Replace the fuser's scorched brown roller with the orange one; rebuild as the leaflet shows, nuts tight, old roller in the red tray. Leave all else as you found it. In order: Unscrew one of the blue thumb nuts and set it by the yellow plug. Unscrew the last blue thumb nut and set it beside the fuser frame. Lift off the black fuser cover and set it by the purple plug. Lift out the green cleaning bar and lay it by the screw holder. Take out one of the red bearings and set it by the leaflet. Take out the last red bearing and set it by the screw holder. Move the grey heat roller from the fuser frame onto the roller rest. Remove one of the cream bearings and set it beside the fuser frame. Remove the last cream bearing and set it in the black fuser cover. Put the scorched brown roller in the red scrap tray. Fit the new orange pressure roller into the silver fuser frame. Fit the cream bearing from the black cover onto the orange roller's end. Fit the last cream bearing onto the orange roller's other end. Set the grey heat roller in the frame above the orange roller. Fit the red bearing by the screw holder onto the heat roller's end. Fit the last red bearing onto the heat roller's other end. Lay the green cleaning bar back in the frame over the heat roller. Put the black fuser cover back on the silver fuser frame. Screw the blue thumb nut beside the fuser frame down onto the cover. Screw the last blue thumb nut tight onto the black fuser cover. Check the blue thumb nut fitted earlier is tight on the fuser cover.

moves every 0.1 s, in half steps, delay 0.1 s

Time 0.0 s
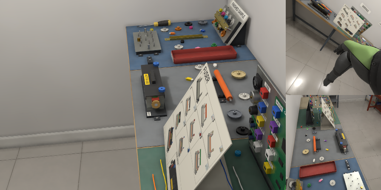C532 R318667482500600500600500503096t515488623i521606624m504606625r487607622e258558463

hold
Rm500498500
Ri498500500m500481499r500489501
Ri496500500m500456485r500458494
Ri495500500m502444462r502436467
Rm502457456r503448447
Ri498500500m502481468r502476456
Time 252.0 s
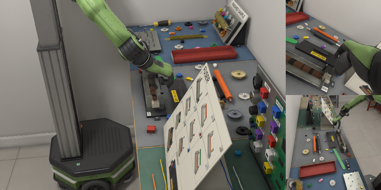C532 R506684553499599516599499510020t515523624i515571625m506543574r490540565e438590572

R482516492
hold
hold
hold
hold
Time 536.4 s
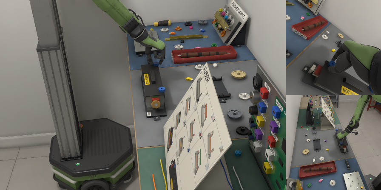C532 R504687612500600500600500508013t515526625i515563626m507545569r490541562e446583573

Rt492499500i507501500
Rt486503500i513497500
Rt484507500i514493500
Rt491509500i509492500
Rt501511499i501490498
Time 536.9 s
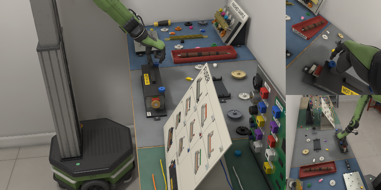C532 R504687612500600500600500508013t503527625i527564626m507545569r490541562e446583573

Rt510514499i494486496
Rt513516498i492485495
Rt514511499i494491497
Ri494491496
Rt514511498
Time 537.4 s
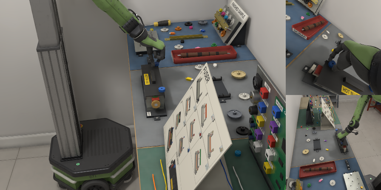C532 R503687612500600500600500508002t502533625i527555625m507545569r490541562e446583573

Rt514513497i494490495
Rt514514496i494490495
Rt514515495i494489495
Rt512517495i495488495
Rt510518494
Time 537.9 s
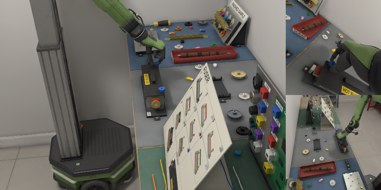C532 R504687612500600500600500508009t510528626i520560625m507545569r490541562e446583573

Rt508518494
Rt502500499i499503500
Rt501497499i499505500
Rt499496500i499505500
Rt494498500i504503500
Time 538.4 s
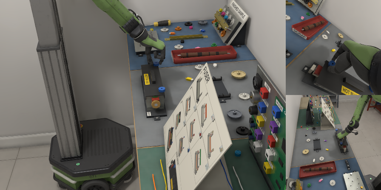C532 R504687612500600500600500508013t516526625i515564625m507545569r490541562e446583573

Rt488501500i511499500
Rt485506500i515495500
Rt488509500i512492500
Rt496510500i504491499
Rt506513499i496487497
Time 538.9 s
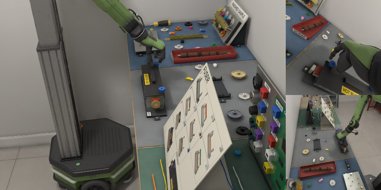C532 R504687612500600500600500508010t501528625i529562626m507545569r490541562e446583573

Rt512516498i492485495
Rt515511499i494490497
hold
Rt513511498i494491496
Rt513512497
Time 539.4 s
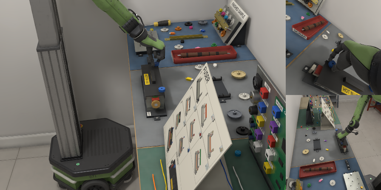C532 R503687612500600500600500508004t504532626i527556625m507545569r490541562e446583573

Rt513514496i493490495
Rt513515495
Rt513516495i495488495
Rt511518495i497487495
hold
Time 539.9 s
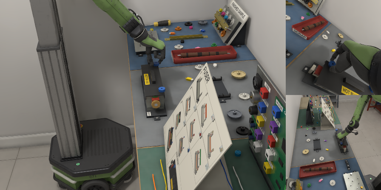C532 R504687612500600500600500508010t511528625i519560626m507545569r490541562e446583573

Rt503501499i498502500
Rt502498499i499505500
Rt501497499i499506500
Rt498498500i502504500
Rt490500500i508501500
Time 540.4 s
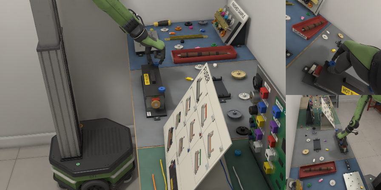C532 R504687612500600500600500508015t516526625i515565625m507545569r490541562e446583573

Rt485504500i514496500
Rt485507500i514493500
Rt492509500i507491500
Rt502512499i498489498
Rt510515499i492485496
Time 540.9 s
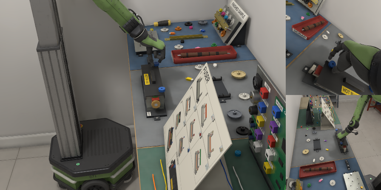C532 R504687612500600500600500508008t499530625i531561626m507545569r490541562e446583573

Rt512516498i492486495
Rt514510499i495491497
Ri495491496
Rt515511497i495491495
Rt514513497i494490495
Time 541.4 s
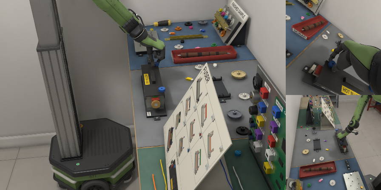C532 R504687612500600500600500508005t503531626i526557625m507545569r490541562e446583573

Rt514514496i494489495
Rt513516495i495488495
Rt512517495i496487495
hold
hold
